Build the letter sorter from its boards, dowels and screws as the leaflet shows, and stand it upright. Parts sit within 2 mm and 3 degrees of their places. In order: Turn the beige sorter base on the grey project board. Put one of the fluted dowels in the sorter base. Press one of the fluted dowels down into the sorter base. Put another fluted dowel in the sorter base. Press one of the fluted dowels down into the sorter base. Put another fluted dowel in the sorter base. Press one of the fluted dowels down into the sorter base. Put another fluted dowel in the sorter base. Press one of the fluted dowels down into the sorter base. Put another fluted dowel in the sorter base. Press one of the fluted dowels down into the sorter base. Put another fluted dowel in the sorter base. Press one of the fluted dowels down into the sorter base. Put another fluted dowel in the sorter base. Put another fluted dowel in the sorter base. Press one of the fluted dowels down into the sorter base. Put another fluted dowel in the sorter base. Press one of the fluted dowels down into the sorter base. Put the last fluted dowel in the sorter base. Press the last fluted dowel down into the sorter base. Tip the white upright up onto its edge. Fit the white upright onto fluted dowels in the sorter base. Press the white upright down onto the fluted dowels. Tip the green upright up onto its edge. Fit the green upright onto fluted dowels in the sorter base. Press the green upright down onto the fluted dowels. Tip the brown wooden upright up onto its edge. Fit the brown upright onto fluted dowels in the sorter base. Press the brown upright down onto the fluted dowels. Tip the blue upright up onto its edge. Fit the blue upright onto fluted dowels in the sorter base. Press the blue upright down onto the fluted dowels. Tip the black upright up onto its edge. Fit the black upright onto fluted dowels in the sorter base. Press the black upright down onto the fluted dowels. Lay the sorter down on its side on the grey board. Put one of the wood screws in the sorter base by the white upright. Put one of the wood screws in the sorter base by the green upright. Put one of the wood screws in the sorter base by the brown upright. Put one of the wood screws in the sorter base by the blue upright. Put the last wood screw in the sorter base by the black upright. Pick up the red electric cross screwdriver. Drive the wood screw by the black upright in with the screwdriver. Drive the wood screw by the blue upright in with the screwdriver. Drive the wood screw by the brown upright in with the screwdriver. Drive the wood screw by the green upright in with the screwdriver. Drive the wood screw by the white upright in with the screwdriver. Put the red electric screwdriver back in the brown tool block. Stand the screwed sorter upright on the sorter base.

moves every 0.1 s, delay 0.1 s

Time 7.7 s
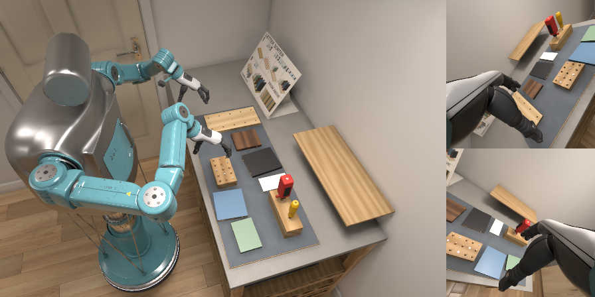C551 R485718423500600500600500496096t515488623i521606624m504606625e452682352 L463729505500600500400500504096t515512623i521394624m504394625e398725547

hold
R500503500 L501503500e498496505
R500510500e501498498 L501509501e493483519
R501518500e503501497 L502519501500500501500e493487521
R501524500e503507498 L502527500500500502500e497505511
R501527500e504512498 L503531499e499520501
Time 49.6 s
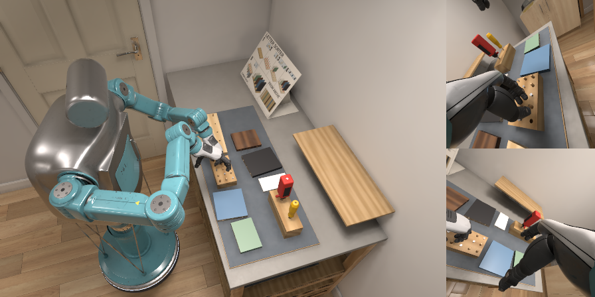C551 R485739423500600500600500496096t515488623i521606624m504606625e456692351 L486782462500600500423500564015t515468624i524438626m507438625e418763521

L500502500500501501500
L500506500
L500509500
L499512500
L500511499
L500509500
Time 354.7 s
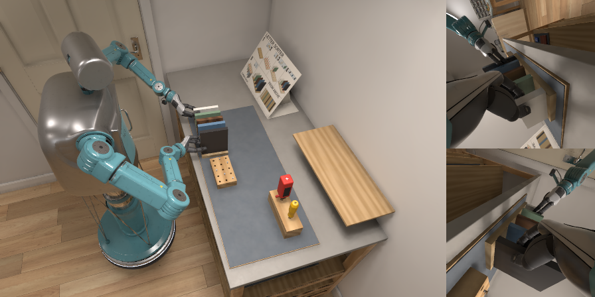C551 R474784485589542519479500598010t515534624i522559625m504559625e452742385 L462784543589542518480500598011t516467624i521441625m505441625e361728593

R528501498499498500500 L519500500500496500500
R527501498499497500500 L518500500500497500500
R523501498 L515500501500498500500
R517501498500499500500 L511500501500498500500
hold
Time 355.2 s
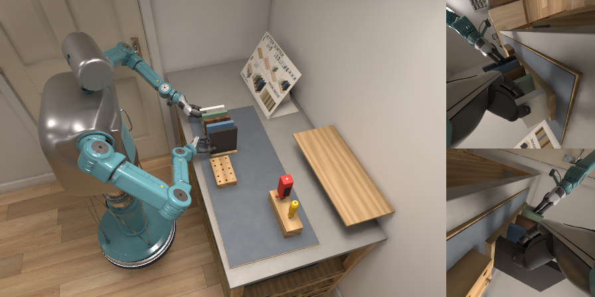C551 R485784485588543523475500597010t515534624i522559626m504560625e454738383 L470784543588542522475500597011t516467624i521441626m505441625e369729592

hold
hold
hold
hold
hold
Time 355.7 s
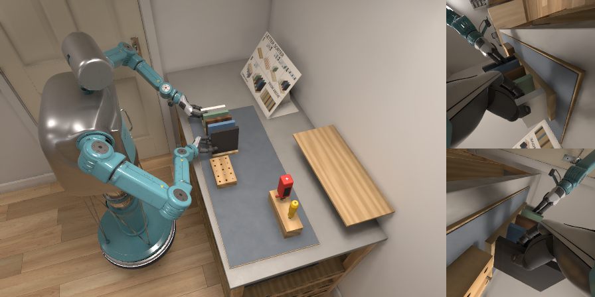C551 R486784485587543524474500597010t515534624i522559626m504560625e454737383 L471784543588542523474500597011t516467624i521441626m505441625e371729592

R502502497 L499500500 B502500500
R500502495 L497500499 B504501500
R499501494 L496500498 B505503500
R497501493 L495500496 B507503500
R495501492 L493500496 B508504500
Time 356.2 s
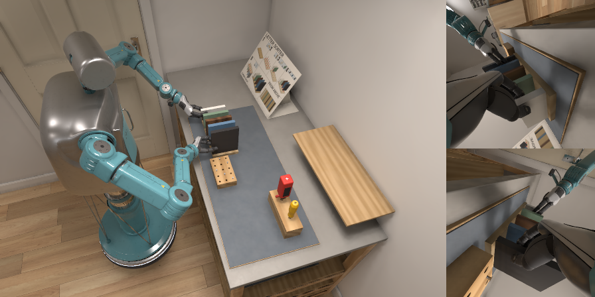C551 R486784485587543524474500597010t515534624i522559626m504560625e454738383 L471784543588542523474500597011t516467624i521441626m505441625e371729593

R494502491 L492500495 B510504500
R493502490e498498493 L491500494 B511505500
R492501489 L490500493 B512505500
R491501489 L489500492 B512506499
R491502489 L488500492 B513506499
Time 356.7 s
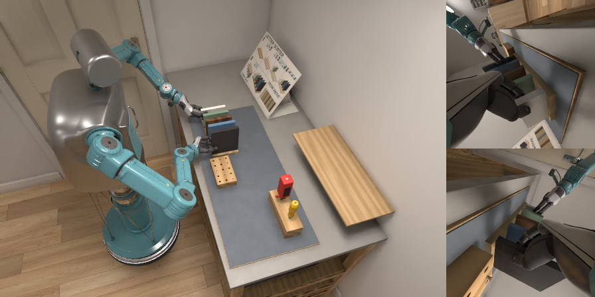C551 R486784485587543524474500597010t515534624i522559626m504560625e458737383 L471784543588542523474500597011t516467624i521441626m505441625e375729597

R490502488 L487500491 B514506500
R489501487 L487500491 B515506500
R489501487 L487500491 B515506500
R490502488 L487500491 B514506500
R490501488 L488500491 B513506500
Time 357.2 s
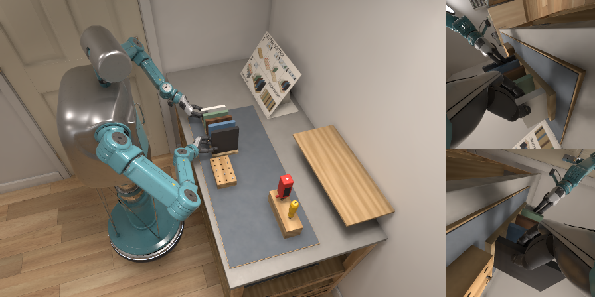C551 R486784485587543524474500597010t515534624i522559626m504560626e461738383 L471784543588542523475500597011t516467624i521441626m505441625e379729603

R491501488 L488500491 B513506500
R491502489 L489500492 B513506499
R492501489 L489500493 B512505499
R493501490 L491500493 B510505500
R494501491 L492500494 B509504500
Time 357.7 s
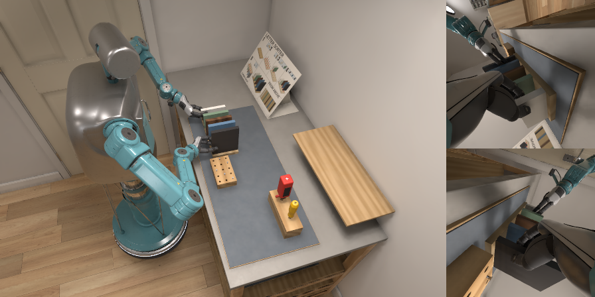C551 R486784485587543524474500597010t515534624i522559626m504560626e464739383 L471784543588542523475500597011t516467624i521441626m505441625e384730607

R495501492 L493500495 B508503500
R496501493 L494500496 B506503500
R498501494 L496500497 B504502500
R499501496 L497500499 B503501500
Re502497499
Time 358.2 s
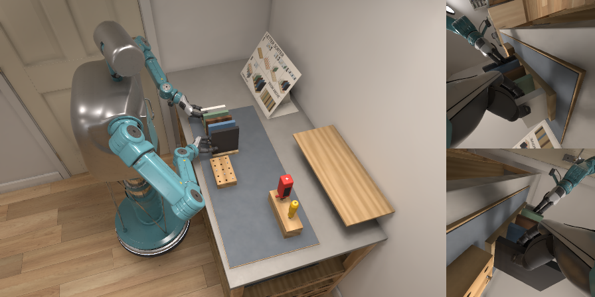C551 R486784485587543523474500597010t515534624i522559626m504560626e465739383 L471784543588542523475500597011t516467624i521441626m505441625e386731610

hold
hold
R500500500500500500500 L500500500
hold
R501500499t501519493i498484494m500492497 L500500500
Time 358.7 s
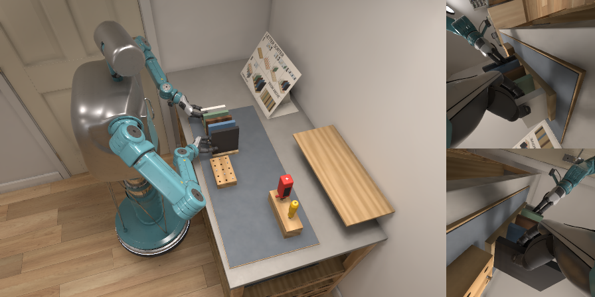C551 R486784485587543524474500597010t515534624i522559626m504560626e466739384 L471784543588542523474500597011t516467624i521441626m505441625e387731610

L501500500
R502501499
R503500499 L502499501t502480492m500507497
R504497499499501501500 L504497501500500502500
R506493500499501502500 L505493502499500503500
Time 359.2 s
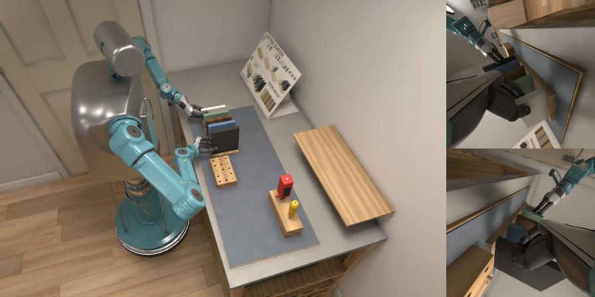C551 R486784485587543524474500597010t515534624i520559626m504560626e466739383 L471784543588542523474500597011t516466624i521441626m505441625e387731610

R509489501499501503500 L508489502499500504500
R511486502499500505500 L510486503499500505500
R514484503498500506500 L513484504499500506500
R516483503498500506500 L515483505498500506500
R518483503498501507500 L516483505498500507500
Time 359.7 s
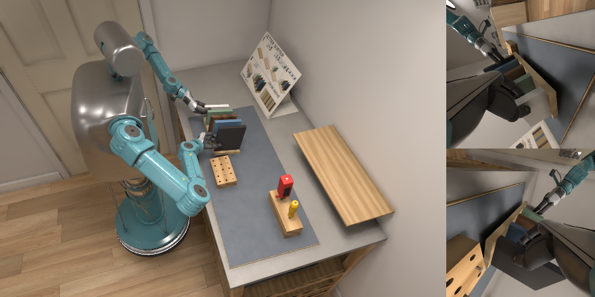C551 R491778486583551522474500597010t515534624i520559626m504560626e470733384 L476778544583551522475500597011t516466624i521441626m505441626e391726611

R519484504498501508500 L517484506498499508500
R520485504497500512500 L519485506497499512500
R521486504495500516500 L520486506496500516500
R523486505495500517500 L521486506496500518500
R523488505495501517500e516456515 L521487506496500518500
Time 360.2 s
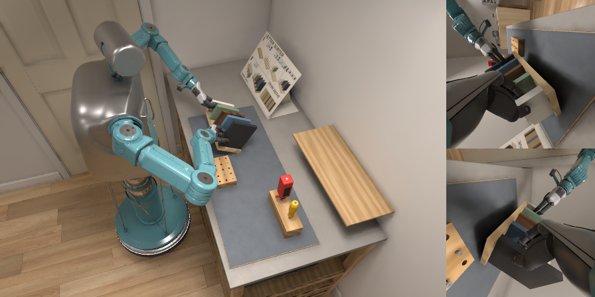C551 R500772488570569519474500597010t515534624i520559626m504560626e477719387 L485772546570569518475500597011t516466624i521441626m505440626e400715612

R522490505495501517500 L521490507496499517500
R520492504495500516500 L520491507496499515500
R518495504496500514500 L519493508497499514500
R518496503496501513500 L519495508497499512500
R518497503496501512500 L518496507497499512500
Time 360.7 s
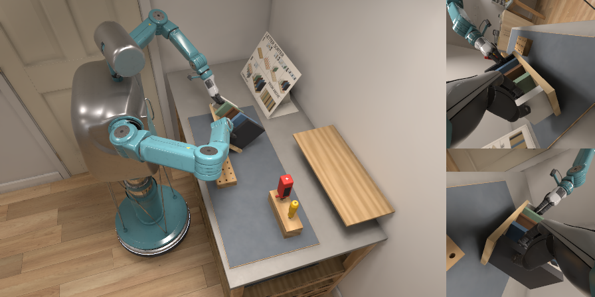C551 R508768491547587513474500596010t514534624i520559626m504560626e484697396 L494768548547587513475500597011t516466624i521441626m505440626e416695608

R522498504496501512500t501518493e504494516 L519496507497499513500
R525499504496501515500e506516514 L521498508496500516500
R525500504495500517500 L522499508496500517500
R523502504495500517500 L522501508496500517500
R521503504496500516500 L521503507496500516500
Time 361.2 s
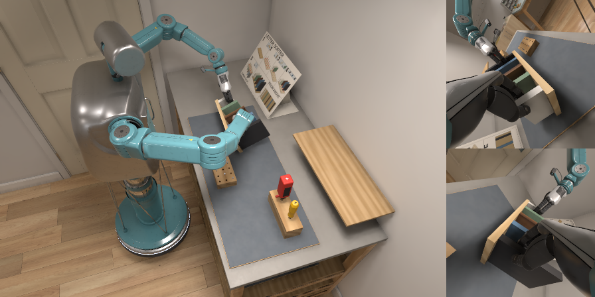C551 R519767494521598505474500597010t514534624i520559626m504560626e487696407 L503768551521598506475500597011t516466624i521441626m505440626e427698601

R521505504496500515500 L520504507496500515500
R519506504496500513500 L518505507497499513500
R516506503497500509500 L515505506498499510500
R512506502497500506500 L512505505499500507500
R510506501498500505500 L510505504500500505500
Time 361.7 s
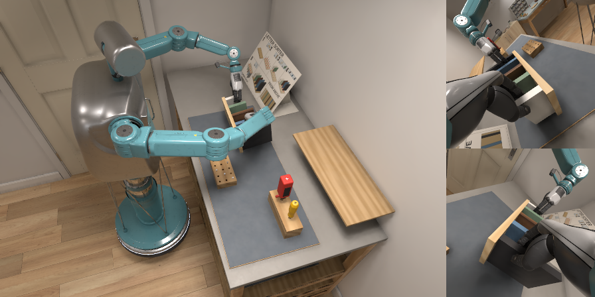C551 R527770496498600500474499597011t514534624i520559626m504560626e489706423 L512770553498600498474501597011t515466624i521441626m505440626e441705588

R509506501498500504500 L508505504500500504500
R507506501498500503500 L506505503500500503500
R504505500499500502500 L503504502500500502500
R501504499t501518494i500485494 Lt502482494i499514495
Rt500509498i500493498m501496499 L499502501t501491498i499507498m500504499
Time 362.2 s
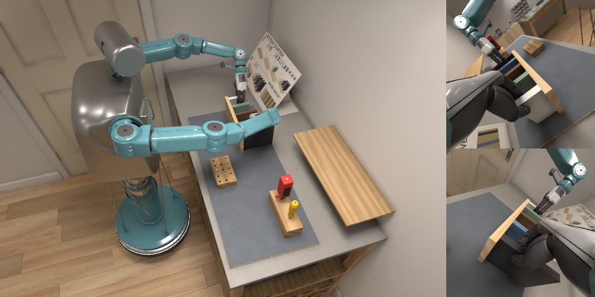C551 R531771497491600499475499597011t514534624i520559626m504560626e488711435 L515772554492600497475501597011t515466624i521441626m505440626e448709578

Rt501500500i500501500m500501500 Lt501500500i500499500m500499500
Rt500499500 Lt500501500
Rt501498500i500501500m500501500 Lt500501500i500499500m500498500
Rt501498500i500501500m500502500 Lt500502500i500499500m500498500
Rt500497500i500503500m500503500 Lt500503500i500497500m500497500
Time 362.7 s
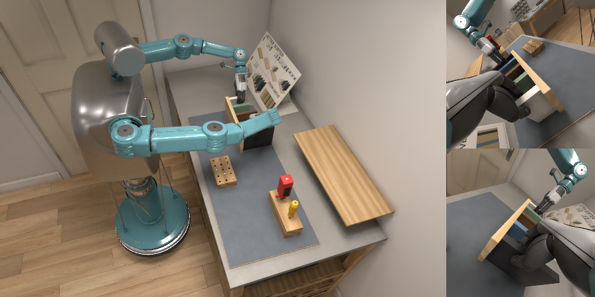C551 R531772497491600498475500597015t514532624i520562626m504562627e488711436 L515772554492600497475501597015t515468624i521438626m504437627e448710578

Rt500491500i500510499m500510499 Lt500509500i500490499m500492499
Rt501491500i500511499m500510499 Lt500509500i500489499m500491499
Ri501507500m500507499 Lt500507500i500493499
Rm500502499 Li500498500
hold
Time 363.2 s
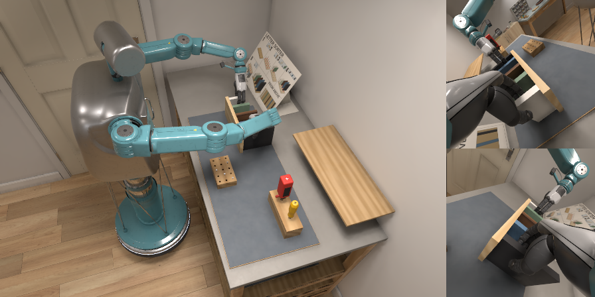C551 R531772496491600498475500597035t515522624i521573625m504573625e488711435 L515772554492600498475500597035t515478624i521427625m504428625e448710578

hold
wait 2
R500497500 L500497500
R500492500 L501492500
R501486500 L501486501
R502480500 L502480501
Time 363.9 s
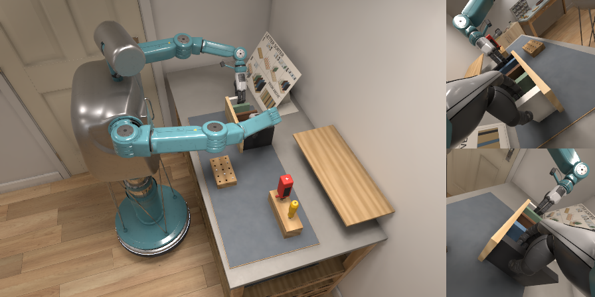C551 R530771496491600498475500597036t515522624i521573626m504573625e488710435 L515771554492600498475500597036t515478624i521428625m504427625e448709578

R502480500 L502480501e501486500
R501484500 L501484500
R501491501 L501490500
L500496500
R500499501
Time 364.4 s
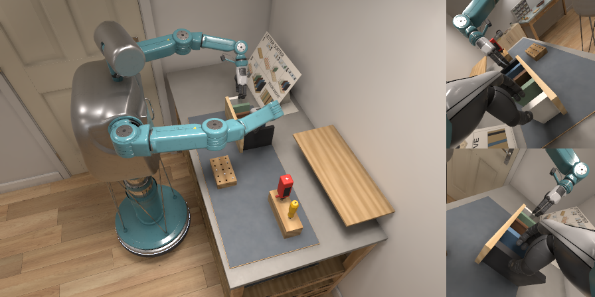C551 R531762496491600498475500597036t515522624i521573626m504573625e488706434 L516762555492600498475500597036t515478624i521428625m504427625e448704578

hold
R500500499
hold
Rt500495501i499505501m501495498
Rt500485502i497517502m501480485
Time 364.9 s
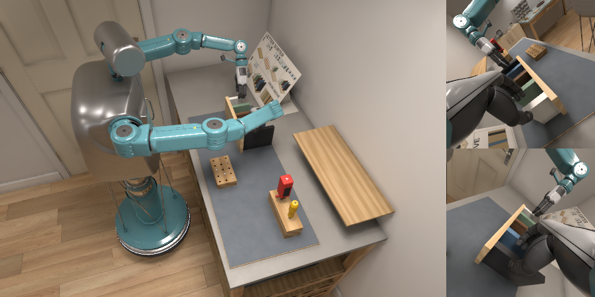C551 R531762497491600498475500597036t515522624i521573626m504573625e488706435 L516762555492600498475500597036t515478624i521428625m504427625e448704578

Rt500474501i495526500m501475469
Rt501472498i496525497m502479457
Ri497515496m501490470
Rm501498483
hold
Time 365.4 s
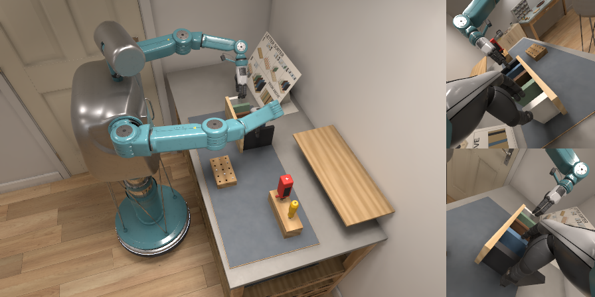C551 R531762497491600498475500597067t515491624i516602625m506543581e488706435 L516762555492600498475500597036t515478624i521428625m504427625e448704578

hold
R498500498t500502501i500496501m500500499 L498500500501500498500
R495500496500501499500t500508501i500490501e502493483 L496501499502500496500
R490499493500503499500t500511501i500488500e502490471 L492501498502500492500
R486500490501504499500t500513501i500491498e502490465 L489501497503500488500
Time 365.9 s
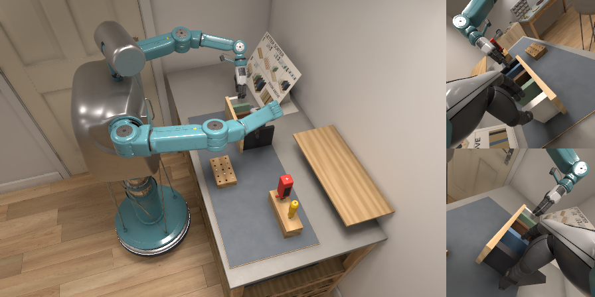C551 R530762496492600498475500597065t515490624i515598626m506543575e489705431 L515762555495600499475500597036t515478624i521428625m504427625e446702582

R483500488501504499500i500491490 L486500497504500486500
R482500487501505499500i501489483 L485502496504500485500
R482499487501505499500t500501497i501490485 L486502496503500485500
R482500488501504500500t500505493i501491492 L487501496503500487500
R483500488501504500500t500509485i501490498 L490501497502500490500
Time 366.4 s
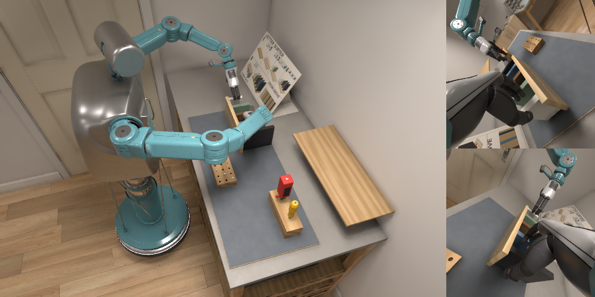C551 R522762490494600500483499599042t516504625i516578610m506543575e488700413 L510763553520598506474499597036t515478624i521428625m504427625e432698597

R483500487501505499500t500510484i501489500 L494501498501500494500
R482500487501505499500t500510488i500495500 L497501499501500497500
R482500487501504499500t501510495i501495500e492490477
R482500488501504499500t501510499i500497500
R483500488501505499500t501510500 L500500500
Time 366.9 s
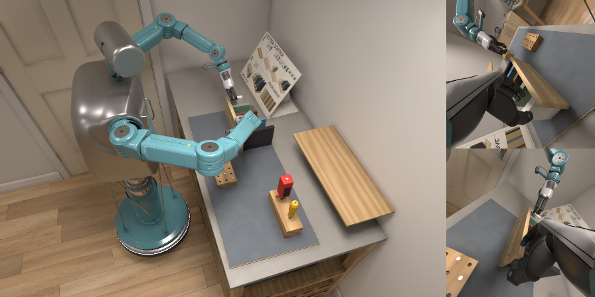C551 R513762483496600502491498600020t516520607i517566608m506543575e485696399 L507763552530595509474499596036t515478624i521428625m504427625e427696601

R483502488500504500500t500501500i500498499
R484505489500504500500t500500499i501495498m500500498
R487509491501503500500t500500499i500499500m500501500
R489513492501503500500t501504500m500500501
R490516493t501501500i500501500m500500501
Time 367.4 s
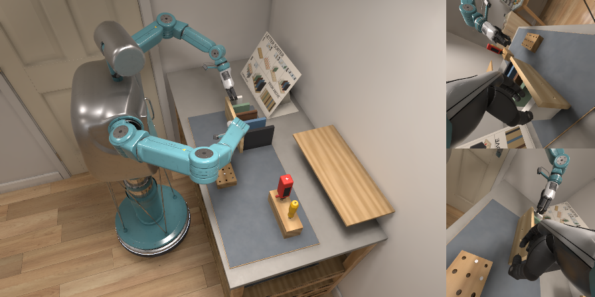C551 R504764478498600503499497600011t517526606i518562607m506543573e481694390 L507763552530595509474500596036t515478624i521428625m504427625e427696601

R490518493500502499500t501504498i501496498m500500498e498501496
R491519493500502499500t500502500i500501500m500501500e498500496
R491518493500503499500m500500501
R491518494501503500500m500500501e498507495
R491518494501502500500e497513493
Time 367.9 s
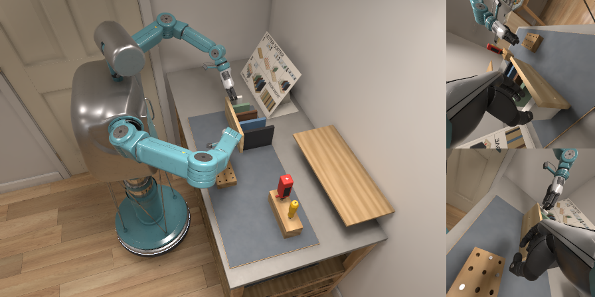C551 R499773474499600504503496600008t518530606i518563607m506544574e479695388 L507763552530595509474500596036t515478624i521428625m504427625e427696601

R491518494500502499500e496516491
R491518494500502499500e496515492
R492518494500502500500
R494518495501502500500e497512495
R495517496e497515496
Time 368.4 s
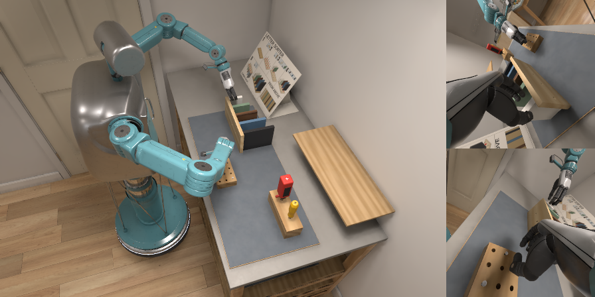C551 R495783471500600505507495600008t518530606i518564608m506544574e478702384 L507763552530595509474500596036t515478624i521428625m504427625e427696601

R497515498500501499500e498513497
R499511499
R500507500
R500504500
hold
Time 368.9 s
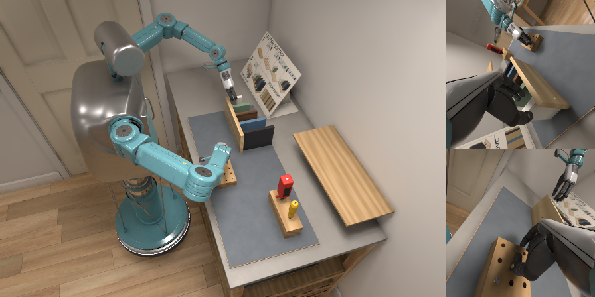C551 R493790470501600505509495599008t518530606i518564608m506544574e477707383 L507763552530595509474500596036t515478624i521428625m504427625e427696601

hold
hold
R499501502
R498502504500500501500
R498504505
R499505503
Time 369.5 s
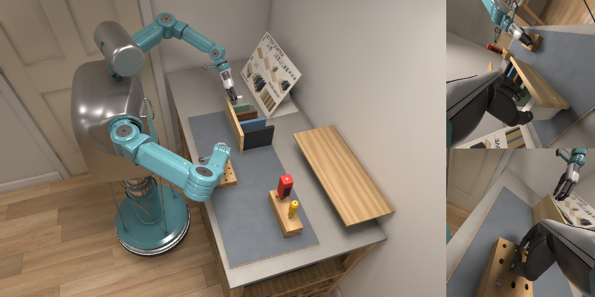C551 R493791470500600505509495599008t518530606i518564608m506544574e477707384 L507763552530595509474500596036t515478624i521428625m504427625e427696601

R499506501
R499505500
R499503500
hold
hold
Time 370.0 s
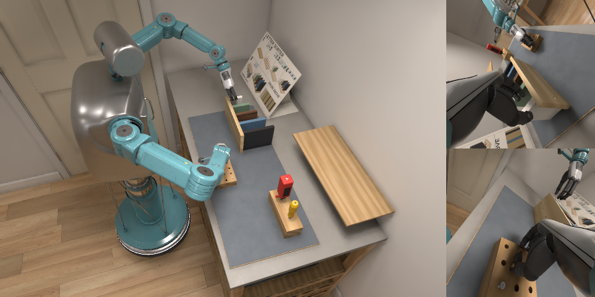C551 R492793471500600505509495599008t517531606i518564608m506544574e478709385 L507763552530595509474500596036t515478624i521428625m504427625e427696601

Rt500502500i500497500
Rt500505500i500495500
hold
Ri500495500
Ri500495500
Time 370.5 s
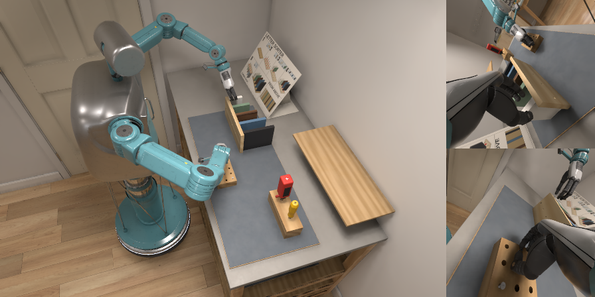C551 R492793471500600505509495599002t517534606i518560608m506544574e478709385 L507763552530595509474500596036t515478624i521428625m504427625e427696601

Ri500495500
R500501500t500502500i500495500
Rt500499500i500499500
Rt501501498i501498498m500500497
hold
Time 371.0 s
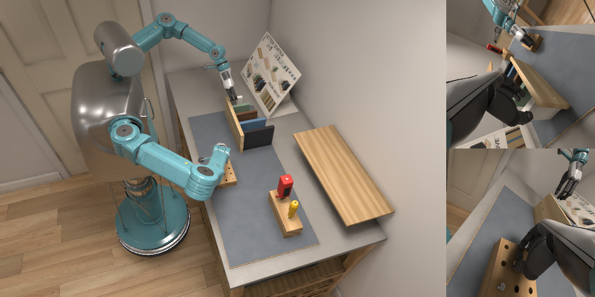C551 R492793471500600505509495599000t517535606i519555608m506544574e478709385 L507763552530595509474500596036t515478624i521428625m504427625e427696601

Rt501504499i501497499m500500497
Rt500503500i500497500m500500497
Rm500500497
Ri500498499m500500497
Rt500502499i500497499m500500497
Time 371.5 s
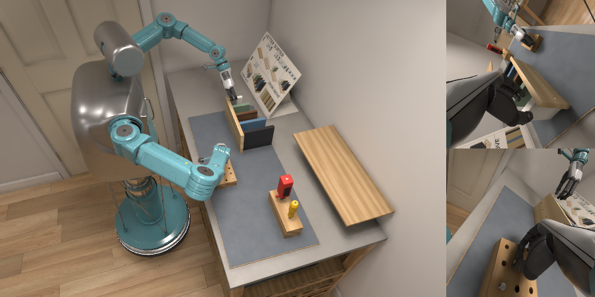C551 R492793471500600505509495599000t518537605i519553607m506544569e478709385 L507763552530595509474500596036t515478624i521428625m504427625e427696601

Rm500500497
hold
Rm500501498
hold
hold
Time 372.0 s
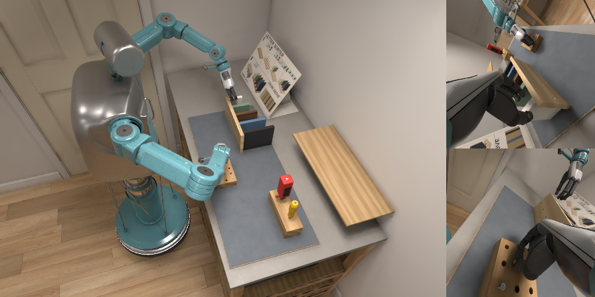C551 R492793471500600505509495599000t518537605i519553607m506544565e478709385 L507763552530595509474500596036t515478624i521428625m504427625e427696601

R500500499m500500501
R500498499
R500496500t500501500i500498499
R500492501501500499500m500499502
R500489500
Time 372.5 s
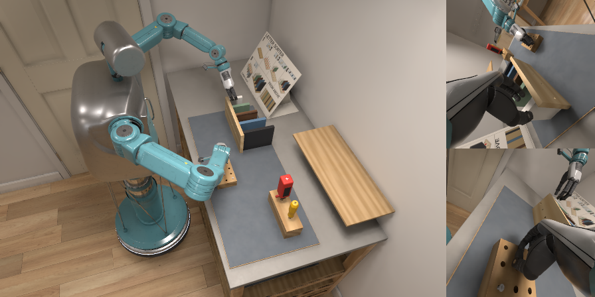C551 R492792471500600505509495599000t518537606i519553607m506544565e478709385 L507763552530595509474500596036t515478624i521428625m504427625e427696601

R500490500500500500500m500500502
R500492500
R500494500t500502499
hold
hold
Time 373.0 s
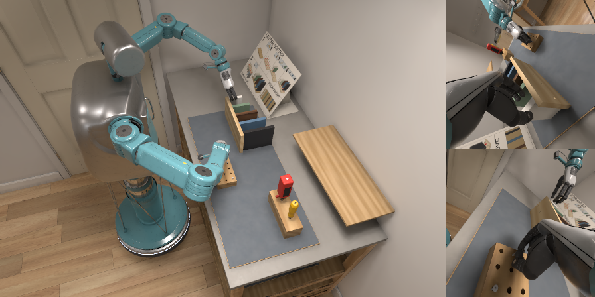C551 R492787471501600505509495599000t518537606i519553607m506544567e477707383 L507763552530595509474500596036t515478624i521428625m504427625e427696601

hold
hold
R500500500
R500497500
R500493500
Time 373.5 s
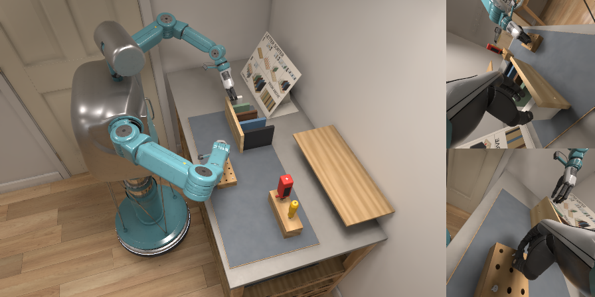C551 R492787471501600505509495599000t518538606i519553607m506544567e477706383 L507763552530595509474500596036t515478624i521428625m504427625e427696601

R500488502500499499500
R499486506499498497500
R498489513498496493500
R497495520497493489500e511495519
R497499526496491486500e513501523
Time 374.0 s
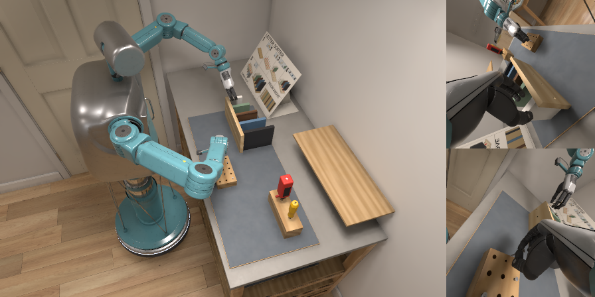C551 R492782475508600504504496600000t518538606i519553607m506544567e478704384 L507763552530595509474499596036t515478624i521428625m504427625e427696601

R497501528496490485500e513506527
R496501528496490484500
R496501528496490484500
R497501529496490484500
R497502528496490484500
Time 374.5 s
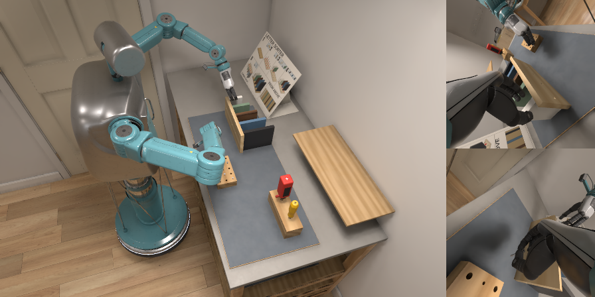C551 R491782489535594500486505599000t518538606i519553607m506544567e484707398 L507763552530595509474499596036t515478624i521428625m504427625e427696601

R496502528496490484500
R496503528496490484500
R497502528496490484500
R497502527496491484500
R496503527495490484500e501502537
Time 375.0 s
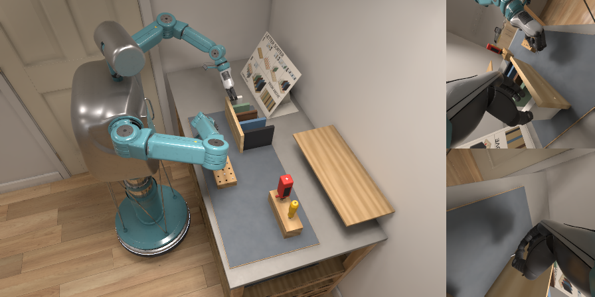C551 R491783505560580502472519594000t518538606i519553607m506544567e488711416 L507763552530595509474499596036t515478624i521428625m504427625e427696601

R497503527495490484500e500501537
R497502527496490484500e498501535
R497503527496490484500
R497503527496490484500
R497503527496490485500e492514527
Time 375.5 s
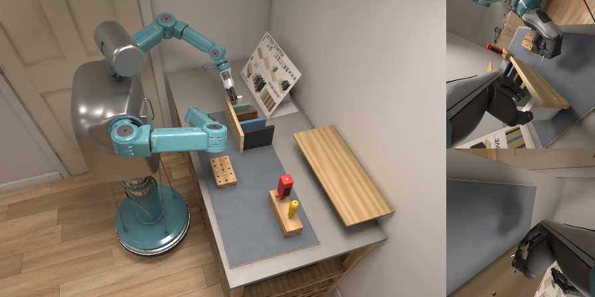C551 R490784519580559508464537586000t518538606i519553607m506544567e488712435 L507763552530595509474499596036t515478624i521428625m504427625e427696601

R498503527496490485500e491515525
R498503527496490484500e490516524
R498503527496490484500e489516523
R497503527496490484500e488518520
R498503526495490484500e487521517
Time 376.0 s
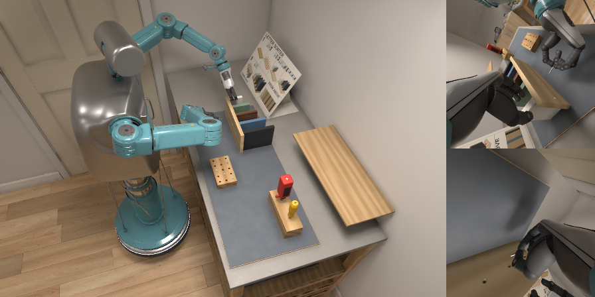C551 R489784534591536520462554575000t518538606i519553607m506544567e483719449 L507763552530595509474499596036t515478624i521428625m504427625e427696601

R498503526495490484500e487523514
R499503525496490485500e487520512
R501503522497491487500e488516511
R505501516498494491500e492511506
R508501510499497496500e496507502
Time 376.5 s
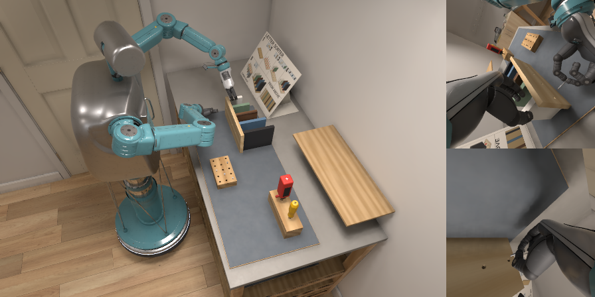C551 R489785547593513534467569565000t518538606i519553607m506544567e476729457 L507763552530595509474499596036t515478624i521428625m504427625e427696601

R508501506e498505499
R506501502500499499500e499505497
Re500504497
R501500500500500500500
hold
